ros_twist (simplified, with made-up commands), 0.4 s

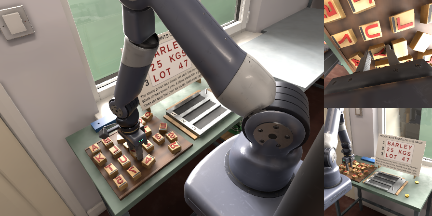R 412 162 30, 1 0 -100, 100 2 1, 40. Base. Camera -56 364 621, 63 -46 -63, -64 -77 -8

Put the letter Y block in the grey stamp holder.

twist: {linear: {x: 0.000, y: 0.000, z: 0.037}, angular: {x: 0.00, y: 0.00, z: 0.00}}
gripper: {position: 0.029}
cmd_vel: {linear: {x: 0.000, y: 0.000}, angular: {z: 0.000}}
